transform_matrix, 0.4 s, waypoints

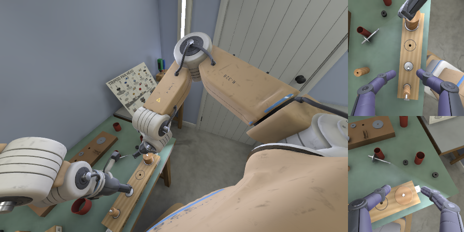R 396 -118 128, 50 7 -86, 13 -99 -1, 60, tips 0 -39 146, 0 38 147. L 310 25 144, 19 -20 -96, -80 -59 -3, 40, tips 0 29 146, 0 -28 147. Base. Camera 83 -50 615, 58 -44 -69, -60 -80 0
right matrix: 0.854 0.130 0.503 0.396 0.107 -0.992 0.074 -0.118 0.509 -0.010 -0.861 0.128; gripper: 0.060; thumb: 0.000 -0.039 0.146; index: 0.000 0.038 0.147
left matrix: 0.564 -0.804 0.188 0.310 -0.780 -0.594 -0.199 0.025 0.271 -0.034 -0.962 0.144; gripper: 0.040; thumb: 0.000 0.029 0.146; index: 0.000 -0.028 0.147
base: 0.000 0.000 0.000

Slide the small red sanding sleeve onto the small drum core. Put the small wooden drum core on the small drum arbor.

right matrix: 0.841 -0.232 0.488 0.487 -0.205 -0.973 -0.110 -0.140 0.500 -0.008 -0.866 0.100; gripper: 0.061; thumb: 0.000 -0.040 0.146; index: 0.000 0.039 0.147
left matrix: 0.956 -0.225 0.187 0.351 -0.224 -0.974 -0.023 0.059 0.188 -0.020 -0.982 0.143; gripper: 0.042; index: 0.000 -0.029 0.147
